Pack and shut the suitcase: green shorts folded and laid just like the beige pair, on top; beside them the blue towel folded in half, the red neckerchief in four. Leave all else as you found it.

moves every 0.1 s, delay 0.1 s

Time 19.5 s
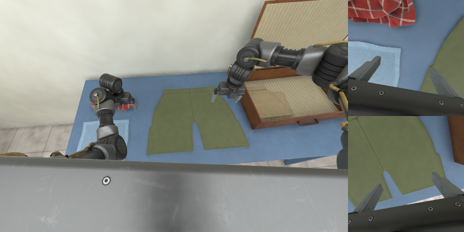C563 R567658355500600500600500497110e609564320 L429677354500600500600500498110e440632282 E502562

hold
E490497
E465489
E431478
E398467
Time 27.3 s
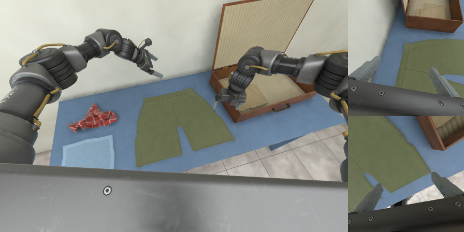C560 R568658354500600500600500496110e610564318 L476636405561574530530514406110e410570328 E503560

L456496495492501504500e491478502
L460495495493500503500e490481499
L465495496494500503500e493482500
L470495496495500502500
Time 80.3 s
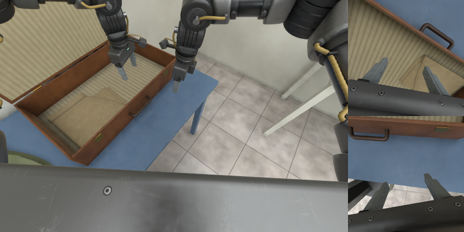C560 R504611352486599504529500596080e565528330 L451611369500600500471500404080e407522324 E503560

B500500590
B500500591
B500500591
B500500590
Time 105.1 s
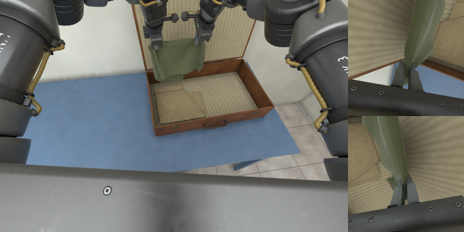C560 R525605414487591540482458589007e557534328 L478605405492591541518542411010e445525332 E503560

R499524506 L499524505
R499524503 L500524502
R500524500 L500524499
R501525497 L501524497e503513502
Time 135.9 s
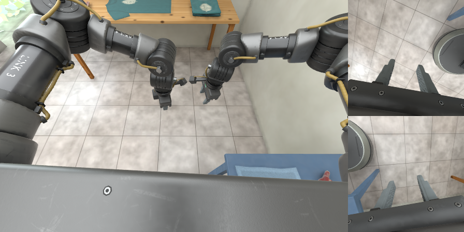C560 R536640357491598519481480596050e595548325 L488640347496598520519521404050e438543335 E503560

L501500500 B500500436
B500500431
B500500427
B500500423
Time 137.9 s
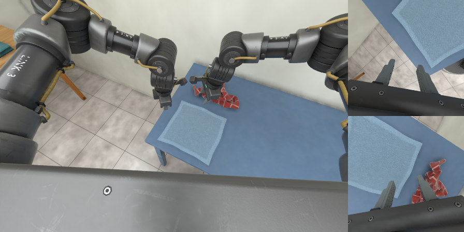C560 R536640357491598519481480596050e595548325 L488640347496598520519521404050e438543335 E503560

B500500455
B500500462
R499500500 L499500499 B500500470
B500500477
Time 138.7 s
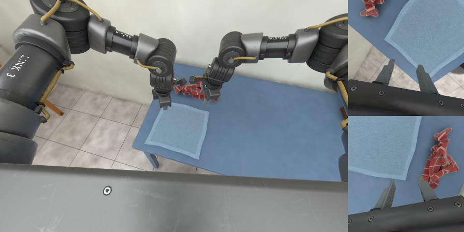C560 R536640357491598519481480596050e595548325 L488640347496598520519521404050e438543335 E503560

hold
R500500500
hold
hold
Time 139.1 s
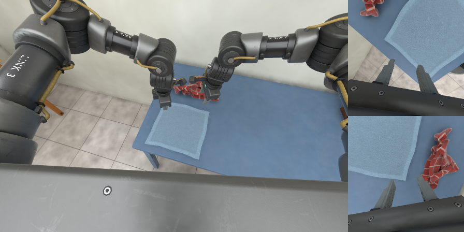C560 R536640357491598519481480596050e595548325 L488640347496598520519521404050e438543335 E503560

R501503495499502500500 L500503500499502500500
R502506489498504500500 L500506499498504500500
R503511481497507499500 L500511499497506500500
R504515476496509499503 L500515499496509500503
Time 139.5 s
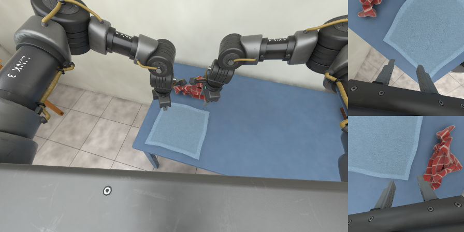C560 R537642353492598517486482597050e595550325 L488642347497598518514518403050e437545335 E503560

R505521471494511499500 L499520499494511500500
R506523470493512498500 L498523499494512500500
R504526471493513498500 L498526499494513500500
R503526474494513498500 L498526499494513500500
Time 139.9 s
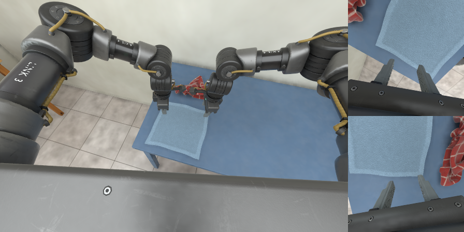C560 R539651341497599510502491600053e595557325 L488651347499599510497510401053e436551335 E503560

R502527477494513499500 L498527499493513500500
R501527481494513499500e494519499 L497527499494512501500
R499529486495511499500 L496528500495510501500
R497530489496508499500 L495529500497508500500e504517498
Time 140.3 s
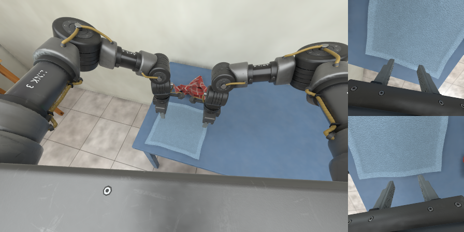C560 R539661334500600503518498598053e594564324 L487661346500600502482502402053e437557335 E503560

R497531490498505500500 L492531500498506500500e501518497
R497531492500504500500 L490532500500504500500e497519496
R498530494500503500500 L489530500500503500500e496520496
R498527496500502500500 L488527499500502500500e494518496
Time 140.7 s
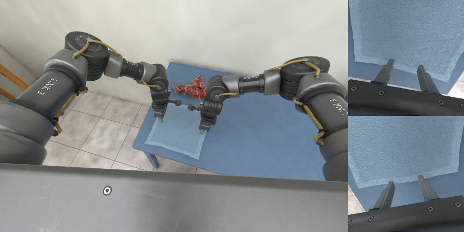C560 R538674330500600500526500597053e591573323 L484674346500600500474500403053e438565333 E503560

R498520499500502500500 L490521500500502500500e496514497
R498514499 L493514500e495512497
R499508500 L497508499
hold
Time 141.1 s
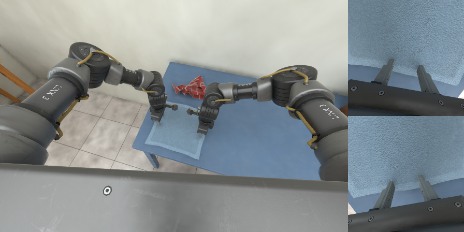C560 R538682329500600500528500596053e588580321 L480682346500600500472499404053e436572332 E503560

L500500500
hold
hold
R500501500 L500501500
R500502499 L500502500
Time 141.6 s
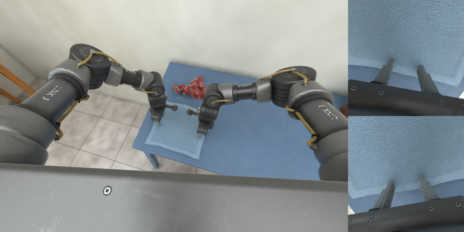C560 R538682329500600500528500596053e588580322 L480682346500600500472500404053e436572332 E503560

R500503499 L500503500
R500502500 L500503500
R500502500 L500503499
R500502500 L500502499
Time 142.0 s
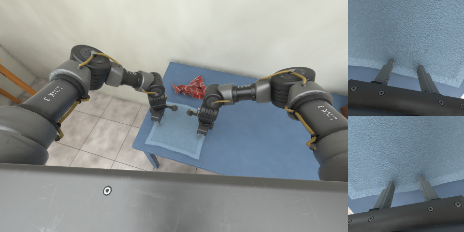C560 R538683329500600500528500596053e588581321 L480683347500600500472500404053e436573332 E503560

R500503500 L500502500
R500503500 L500502500
L500503500
R500502500500500500494 L500503500500500500495
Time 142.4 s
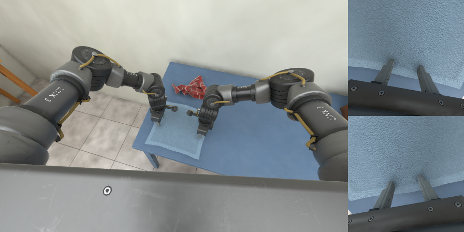C560 R538685329500600500528500596053e588582321 L480685346500600500472500404053e437574331 E503560

R500503500 L500503500
L500503500
R500503500
L500502500500500500497
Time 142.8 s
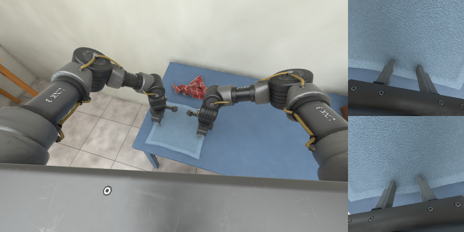C560 R538685330500600500528500596047e588582321 L480685347500600500472500404048e437575331 E503560

L500503500
R500502500500500500493 L500503500500500500496
hold
R500503500 L500503500500500500497
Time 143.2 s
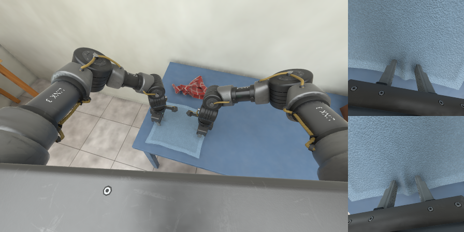C560 R538685330500600500528500596041e588582321 L480685347500600500472500404041e437575332 E503560

hold
R500503500500500500494 L500502500500500500495
hold
R501502500500500500497 L500503500
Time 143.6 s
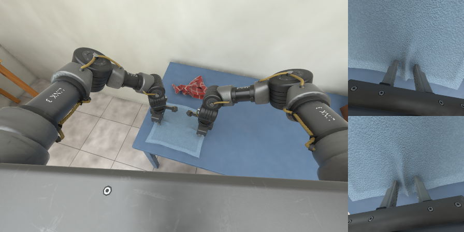C560 R537685330500600500528500596035e588582321 L480685347500600500472500404034e437575332 E503560

hold
R501503500500501500495 L500503500500500500493
hold
L500503500500500500497
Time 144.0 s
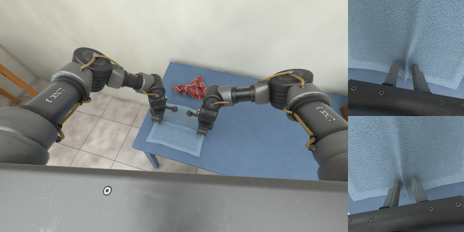C560 R537685330500600500528500596028e588582321 L480685347500600500472500404027e437575331 E503560

hold
R501503500500500500493 L499503500499500500496
hold
L500503500500500500497
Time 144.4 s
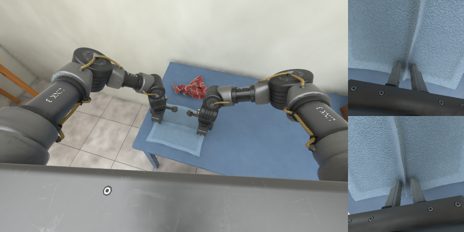C560 R537685330500600500528500596021e588582321 L480685347500600500472500404021e437575332 E503560

hold
R501502500500500500493 L500503500500500500495
hold
R501503500500500500494 L500503500500500500494
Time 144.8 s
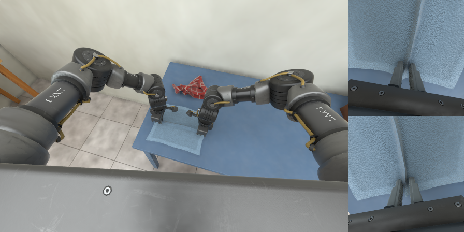C560 R538685330500600500528500596015e588582321 L480685347500600500472500404015e437575332 E503560

hold
R501503500499500499497 L499503500500500500497
hold
R501503500500500500500
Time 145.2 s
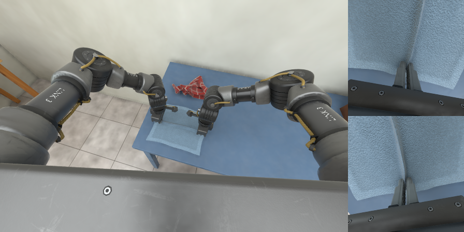C560 R537685330500600500528500596005e588582321 L480685347500600501472501404005e437575332 E503560

L499503499499500500500
hold
R501502500500500499490 L500503500499500500490
hold
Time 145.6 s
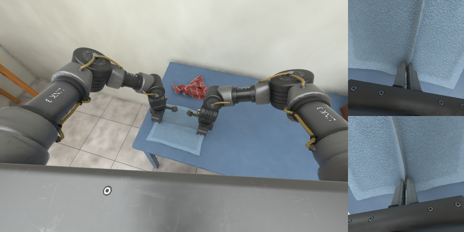C560 R537685329500600500528500596004e588582321 L480685347500600500472500404004e437575331 E503560

R501503500 L499503500500500500500
hold
hold
hold
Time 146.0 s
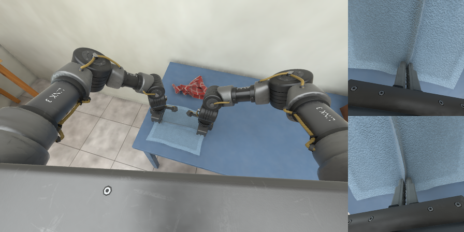C560 R537685329500600500528500596004e588582321 L480685347500600500472500404004e437575331 E503560

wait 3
R501498501 L499498500
R501492501 L499492500
R500484500 L500484500
R500476500 L500476500
R500470500 L500470499
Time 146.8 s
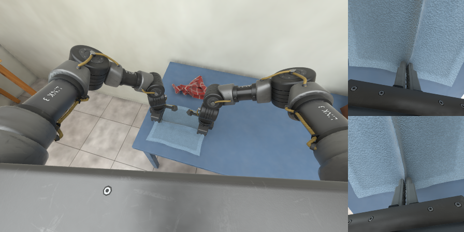C560 R538681329500600500528500596004e589579322 L480681346500600500472500404004e435570332 E503560

R500467500 L500467499
R500466500 L500467500
R500467501500499500500 L500467501501499500500
R501467503501498500500e504474505 L500467502502498500500e494473503
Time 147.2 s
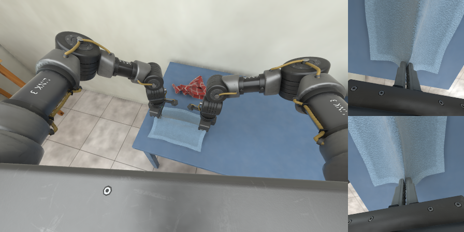C560 R538667329500600501528499596004e592570324 L480667346500600500472500404004e431561334 E503560

R502467506503497500500e503471505 L501466504503498500500
R502466510503497499500e501464506 L501467506503497500500
R503467513503497499500e500463505 L502467508503497499500
R503468516503497499500e500468503 L502468509503497499500
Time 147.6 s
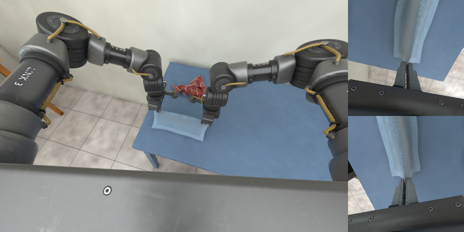C560 R538655332500600504525496597004e592560325 L480655348500600504475504403004e430553335 E503560

R503469517503497500500e505474500 L503468510503497500500
R504469518504497500500 L504470510504496500500
R505471518504496499500 L504471511504496499500
R505473519505496499500e500474499 L503473511505496499500
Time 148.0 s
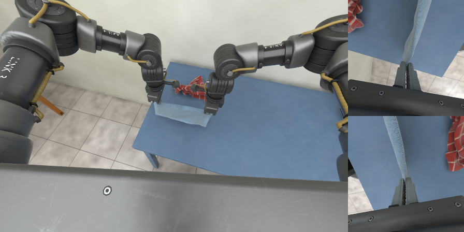C560 R539642339500600508521492597004e594548326 L482642352501600509479509403004e429544334 E503560

R504474520505495499500e500467498 L503474512505496499500
R504475521506495499500e501470497 L503475513505495499500
R505475522506495499500 L504475514506495499500
R506476524506495499500 L504475515506495500500
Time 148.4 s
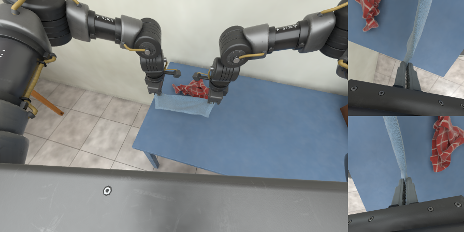C560 R542630348501599516514484598004e595535325 L483630358501599516486516402004e429535334 E503560

R506477526506495499500 L505477515506495500500
R506478528506495499500 L505478516506495499500
R506478530506495499500 L504478517506495499500
R506480530506495499500 L504479518506495499500
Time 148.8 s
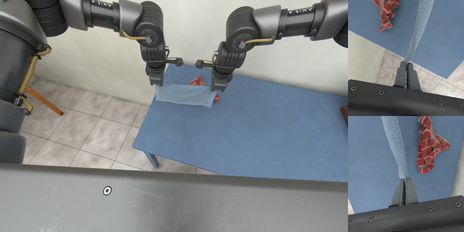C560 R544620359501597524507476597004e596529323 L485621364501597524493524403004e430529333 E503560

R506481530506495499500 L505480518506495499500
R506483529505496500500e501489497 L505483517505496499500
R506485526505496500500 L504485515505496500500
R505489520504497499500 L503490512504497500500
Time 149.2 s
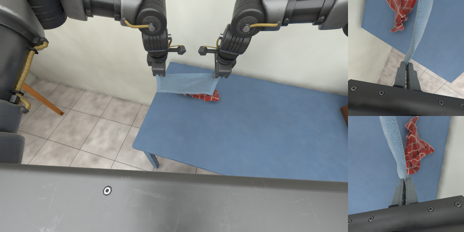C560 R546613371499595531501469595004e596525322 L486613371500595531499531405004e433526332 E503560

R503493514503498499500 L502493509503498500500
R501496508 L501496505
hold
hold
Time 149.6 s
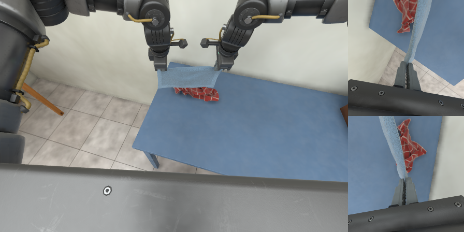C560 R547611376499594534498466594004e596525322 L487610374499594534501534406004e434525332 E503560

R500500499
hold
hold
hold
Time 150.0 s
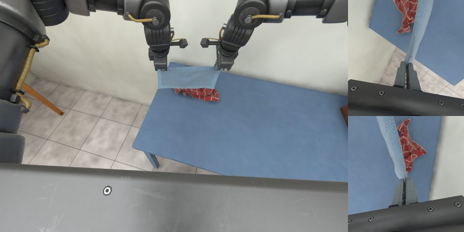C560 R547611376499594534498466594004e596525322 L487610374499594534501534406004e434525332 E503560

hold
hold
hold
hold
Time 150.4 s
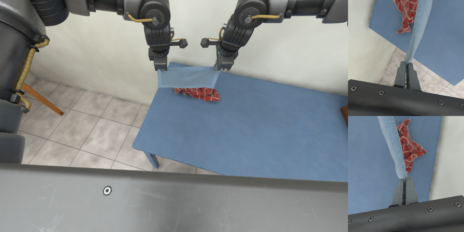C560 R547611376499594534498466594004e596525322 L487610374499594534501534406004e434525332 E503560

hold
hold
hold
hold
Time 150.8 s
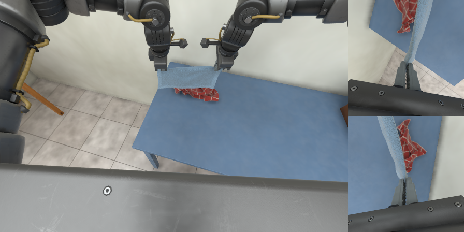C560 R547611376499594534498466594004e596525322 L487610374499594534501534406004e434525332 E503560

hold
hold
hold
hold
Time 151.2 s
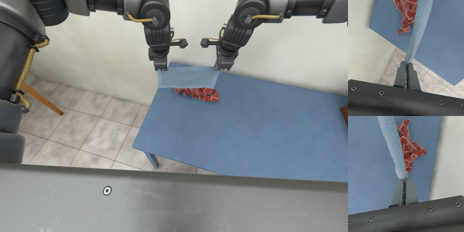C560 R547611376499594534498466594004e596525322 L487610374499594534501534406004e434525332 E503560

hold
hold
B500500498
B500500494
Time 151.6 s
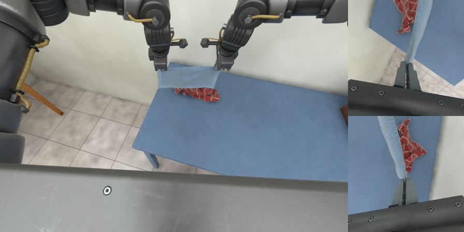C560 R547611376499594534498466594004e596525322 L487610374499594534501534406004e434525332 E503560

B500500488
B500500481
L501500500500499500500 B500500474
R502500499 B500500468
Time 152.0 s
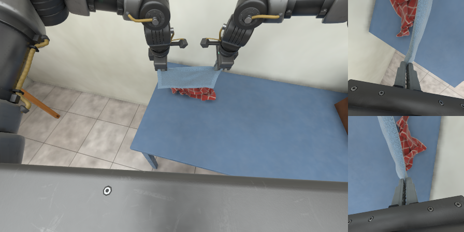C560 R547611376499594534498466594004e595525323 L487611374499594534501534406004e433525331 E503560

B500500462
L501499499 B500500456
R501499500 B500500450
L501499499501501500500 B500500444
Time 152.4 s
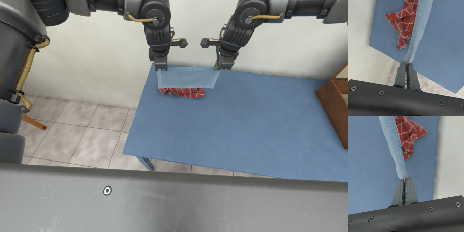C560 R547611376499594534498466594004e594525324 L487611374499594534502534406004e432525331 E503560

B500500439
R501500499 L501500500 B500500435
R501500499 B500500431
B500500426
